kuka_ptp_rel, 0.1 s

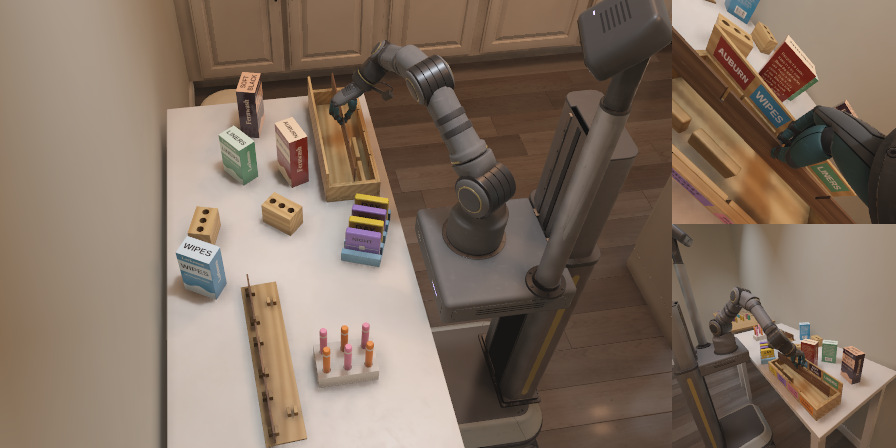R joints 55 43 -25 83 64 65 -112, 306 -435 106, 4 -1 -100, 100 8 4, 0, tips 13 34 104, 18 44 105, 2 44 105. Torso joints 575. Base. Camera 542 996 1373, -10 -64 -76, -99 15 1

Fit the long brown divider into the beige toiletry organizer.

PTP_REL {A1 -0.04, A2 0.00, A3 0.04, A4 0.07, A5 0.06, A6 -0.27, A7 -0.19}
